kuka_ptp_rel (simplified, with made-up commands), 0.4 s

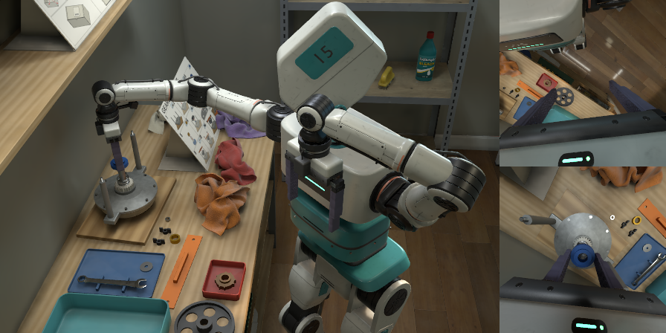R joints 94 77 -81 61 85 -102 3, 416 -641 205, 0 0 -100, 33 95 0, 57. L joints 155 36 -104 108 -33 101 -110, 272 139 447, 0 0 -100, 0 100 0, 128. Torso joints 393. Base. Camera 951 866 1330, -46 -65 -61, -80 60 -4

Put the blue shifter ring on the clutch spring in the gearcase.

R: PTP_REL {A1 -5.80, A2 1.12, A3 -1.03, A4 1.42, A5 2.29, A6 6.38, A7 0.59}
R: GRIP(48.5)
